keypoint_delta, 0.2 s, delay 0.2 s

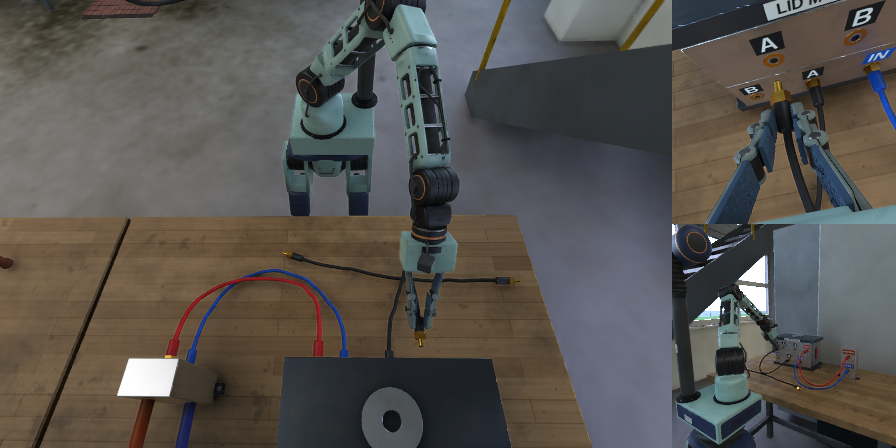R 156 688 196, -2 79 -61, -100 -1 1, 19. Base. Camera 865, -2 85 53, 100 3 0

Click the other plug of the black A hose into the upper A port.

R499506487481500501519500500 B500500500
